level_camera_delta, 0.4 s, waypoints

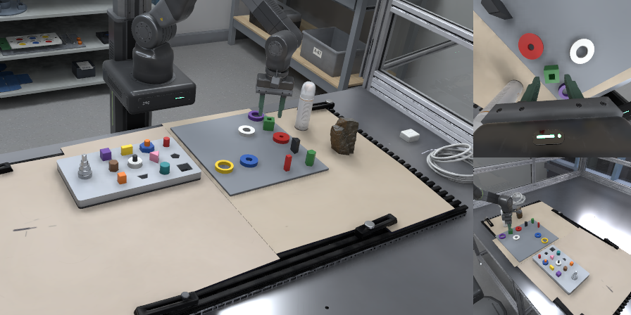R 194 832 1576, 0 100 0, -100 0 2, 49. Base. Camera 1732, 6 54 84, 99 -10 0

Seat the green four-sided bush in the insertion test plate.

R500522500500500500460 B500500500
